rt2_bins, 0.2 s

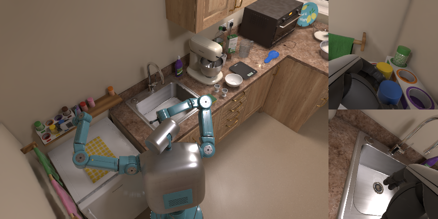R 410 3 1073, 0 0 -100, 100 0 0, 96, tips 15 -12 123, 21 106 124, 4 106 125. L 504 677 1144, 67 52 -54, 62 -79 1, 35, tips 15 -21 124, 21 -71 125, 4 -71 125. Base. Camera -638 98 2399, 65 -8 -75, -19 -98 -6

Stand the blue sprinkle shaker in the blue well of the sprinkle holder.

0 128 128 128 128 128 128 0 128 128 128 128 128 128 128 128 128 128 128 128 128 128 128 201 128 131 129 128 126 129 129 127 128 128 128 128
